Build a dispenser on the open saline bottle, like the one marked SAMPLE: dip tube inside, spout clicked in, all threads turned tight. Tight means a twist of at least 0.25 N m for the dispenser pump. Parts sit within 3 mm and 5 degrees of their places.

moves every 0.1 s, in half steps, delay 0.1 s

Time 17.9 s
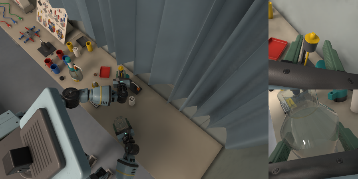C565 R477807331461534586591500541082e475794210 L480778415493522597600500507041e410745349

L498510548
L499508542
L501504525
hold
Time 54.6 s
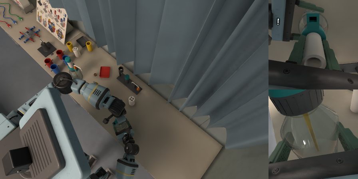C565 R477807331462534586591500541082e474794210 L479776326500600500465500594031e409715358

L499500502500616500500
L499500502500616500500
L499500502498616499500e497498501
L499500502498614499500
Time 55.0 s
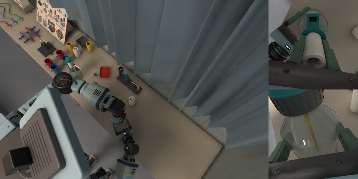C565 R477807331462534586591500541082e475794210 L479776326500600501549500587031e409715358

L499502502500614500500
L499502502500616500500e499498502
L499502502500616500500
L501502503498614499500
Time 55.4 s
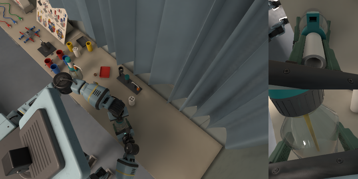C565 R477807331462534586591500541082e475794210 L479777326500600501598500520031e409715358

L501500503498614499500e499500502
L501500503498616499500
L499502502500616500500
L500502500500616500500e500498500
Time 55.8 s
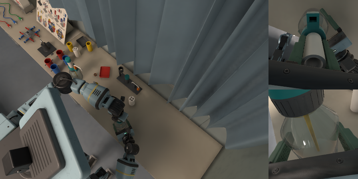C565 R477807331462534586591501541082e475794211 L479777326500600500579500439031e408715359

L501500503500614500500
L501500503500612500500
L502500501500594500500
L502500501500570500500e501496498
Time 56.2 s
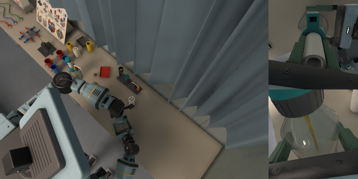C565 R477807331462534586591500541082e475794210 L479777326501600500505500400031e408715359

L502500501500540500500
hold
hold
hold
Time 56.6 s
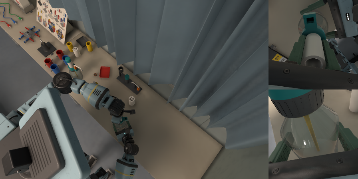C565 R477807331463534587592500539082e474794210 L479777326500600500475500403032e408715359

L500500500499504502527
hold
hold
hold
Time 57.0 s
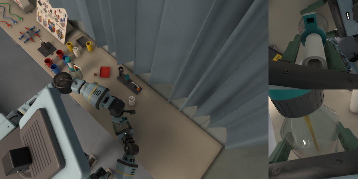C565 R477807331462534586591500541082e474794210 L479777326500600500474500404054e409715359

L498500499500502500500
hold
L500488500500492500500
L502462501500476500500
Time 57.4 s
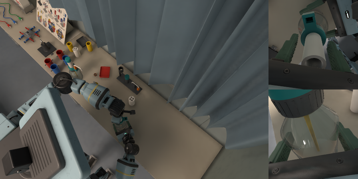C565 R477807331462534586591500541082e474794210 L479777326500600500473500404058e409715359

L502436501500460500500
L500418500500450500500
L499410506499446502472e496448498
L501410516498444504500e496446498
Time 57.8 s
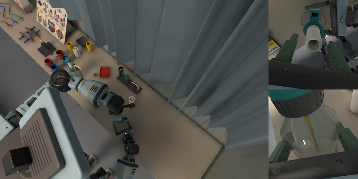C565 R477807331462534586591500541082e474794210 L479762326500600500504500400058e408709359

L502432526496432503500e494460499
L502468535495416504500e491482504
L501492541496406503500e488494510
L500516545498404504500e486506513
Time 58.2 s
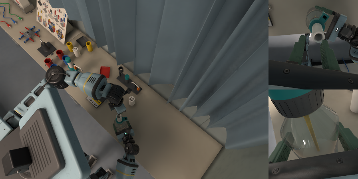C565 R477807331462534586591500541082e474794210 L479750332499600497557498418030e407700359

L500524545499404502500e484508514
L500530545497402501500e481510515
L499532546497402501500e481512515
L500536547497402501500e481514515
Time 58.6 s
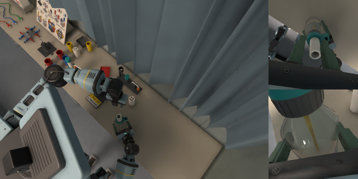C565 R477807331462534586591500541082e474794210 L479755342501600495597498477030e403702362

L501540546496402498500e481516515
L501542546496402498500e481518515
L500538547496402498500e482518513
L500542547495404497500e482520513
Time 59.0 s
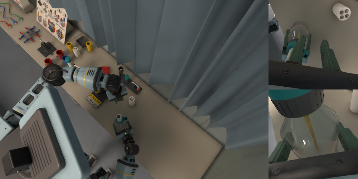C565 R477807331462534586591500541082e474794210 L479764352506600495588497548030e399705365

L503540547494404495500e482518513
L506540546494404495500e484518510
L506540546493402492500e486520509
L506538546491404491500e485520508
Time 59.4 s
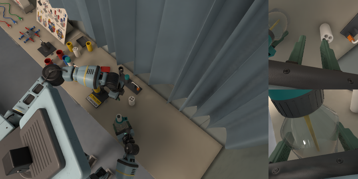C565 R477807331462534586591500541082e474794210 L480773362513599497533498594030e395709367

L507540544489404490500e487520507
L509538543490404488500e490520506
L512536542489406486500e491520504
L515532541489406483500e494520504
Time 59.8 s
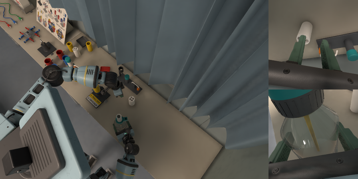C565 R477807331462534586591500541082e474794210 L481781372522597503463505593030e393714369

L516532540487406482500e495520502
L518530536486408479500e498520499
L520526535485408477500e501520498
L524522532486410475500e505520496
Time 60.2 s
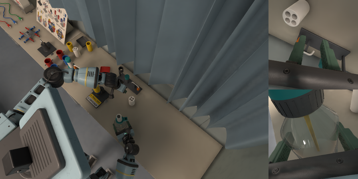C565 R477807331462534586591500541082e474794210 L485787380531594513414522546030e392718369

L527522530485412472500e510522494
L535514529487412469500e514520489
L539510525489414465500e523520485
L545504521491416461500
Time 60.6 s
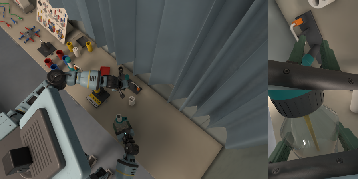C565 R477807331462534586591500541082e474794210 L491791387539588527412544483030e394723367

L548498520494424463500
L548494520498438470500
L537494516499460479500
L516496508500482491500
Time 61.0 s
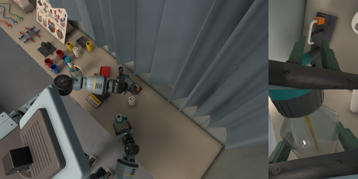C565 R477807331462534586591500541082e474794210 L501791391541579545444561443030e402728362

hold
hold
hold
L510516507500502500500
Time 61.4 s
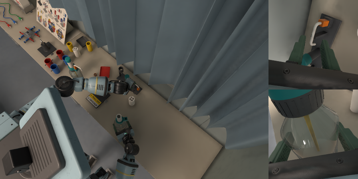C565 R477807331462533586591500541082e474794210 L502790392541578546448562441030e404729360

L517532515501504498500
L521544520
L524542523502502501500
L523538521
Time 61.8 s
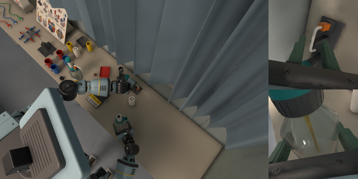C565 R477807331462534586591500541082e474794210 L506797396542578546448562442030e408733356

L518532518
L508520511
hold
L501500503
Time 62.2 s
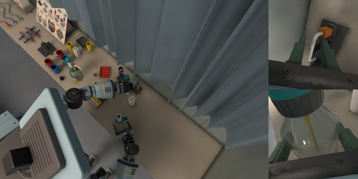C565 R477807331462533586591500541082e474794210 L509803399542578546447562443030e417738346

L502500501500500500470
hold
L500500500
hold
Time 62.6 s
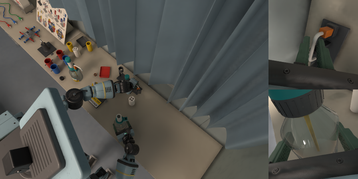C565 R477807331462533586591500541082e474794210 L509803399542578546447562443009e417738345

hold
hold
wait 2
L500478500
L501456498
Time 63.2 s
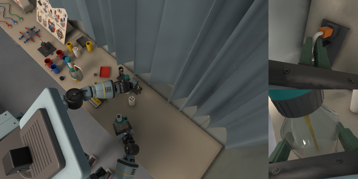C565 R477807331462533586591500541082e474794210 L509802398542578546447562443006e417738345

L505444489500506500500e482462536
L515450470498516499500e483464529
L527472438498534499500e485480521
L538496407500550500500e489500512
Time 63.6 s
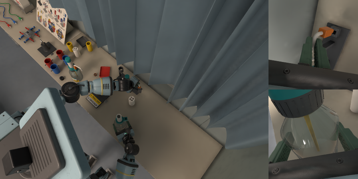C565 R477807331462534586591500541082e474794210 L511791394546578542443563447006e413731352

L542508387500562500500e493508505
L537506380500570500500
L530490376498574499500
L519480375498576499500
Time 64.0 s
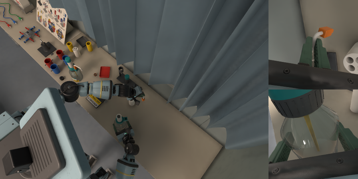C565 R477807331462534586591500541082e474794210 L520792370560578516424563480006e411732354

L509468381500576500500
L501458388500576500500
L492444397498576499500
L482434408497578501500e516480490
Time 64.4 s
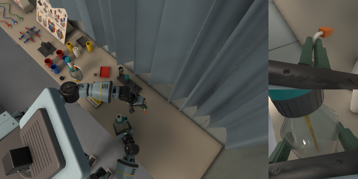C565 R477807331462534586591500541082e474794210 L522784344560578481426563524006e411733353

L470426422499578502500e519470489
L459422434500578500500e517468489
L445420454500576500500
L433424473500576500500
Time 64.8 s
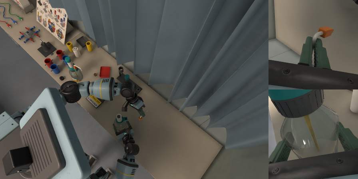C565 R477807331462534586591500541082e474794210 L515768328540578452451563560006e415728352

L423442492499570502500
L422466507499562502500
L435500512499544502500
L457524505501524503500
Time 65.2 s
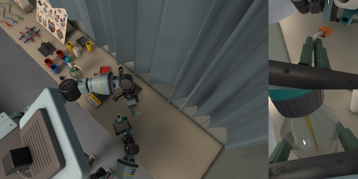C565 R477807331462534586591500541082e474794210 L499757326513578438485563576006e415722352

L479524502502510501500
hold
hold
hold
L496508503500502504500
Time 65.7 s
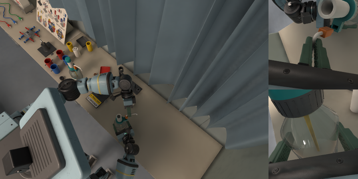C565 R477807331462534586591500541082e474794210 L495761327508578438491563577006e413725353

L492514503500504509500
L493516501
L497516501
L499518502
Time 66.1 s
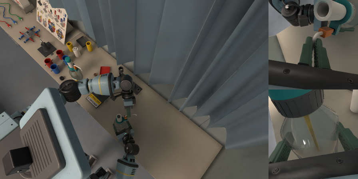C565 R477807331462534586591500541082e474794210 L494764327504578438489562578006e415725352

L502516501
L502516501
L500514500
L500508500e499496502
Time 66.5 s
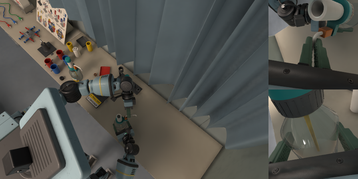C565 R477807331462534586591500541082e474794210 L494767327504578438489562578006e415727352

L500504500
hold
hold
L499504502502500501530
